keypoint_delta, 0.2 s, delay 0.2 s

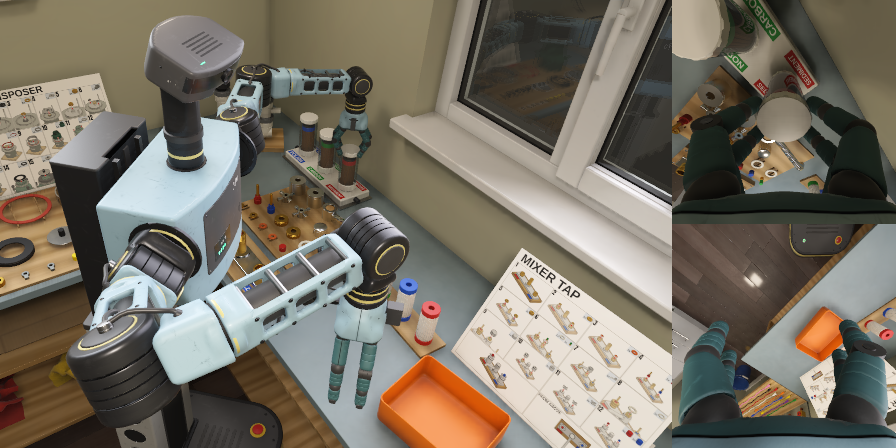R 79 659 511, 0 100 0, 17 0 98, 112, tips 19 -66 131, 19 66 131, -19 66 131, -19 -66 131. L 114 889 1465, 0 100 0, 100 0 -8, 43, tips 19 30 130, 19 -30 131, -19 -29 131, -19 29 131. Base. Camera 1061, 5 63 78, 100 -8 0

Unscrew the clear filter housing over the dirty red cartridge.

R500500500500500500500500500 L500500500509499476490500523t499509500i500491500m500490500r500510500 B500500500
